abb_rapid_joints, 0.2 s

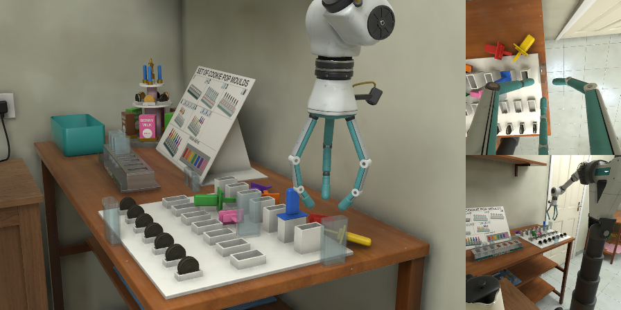R joints 62 123 -114 79 -59 49 -56, 37 -764 123, 1 1 -100, -100 5 -1, 46, tips 0 -30 200, 25 15 200, -25 15 199. Torso joints 525. Base. Camera -843 -681 419, 97 8 -25, 8 -100 0
MoveAbsJ [62.1,122.6,-113.6,79.2,-58.5,49.0,-56.3], vmax, fine, tool0;
g_MoveTo 46.2;
Set_thumb [0.0,-29.7,199.9];
Set_index [25.3,15.0,199.8];
Set_middle [-25.3,14.8,199.4];
Set_torso [524.9];
Set_base [0.0,0.0,0.0];

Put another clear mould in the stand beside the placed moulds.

MoveAbsJ [62.0,122.3,-113.4,79.2,-58.6,48.9,-56.0], vmax, fine, tool0;
g_MoveTo 46.3;
Set_thumb [0.0,-29.8,199.9];
Set_index [25.4,15.1,199.7];
Set_middle [-25.6,14.8,199.3];
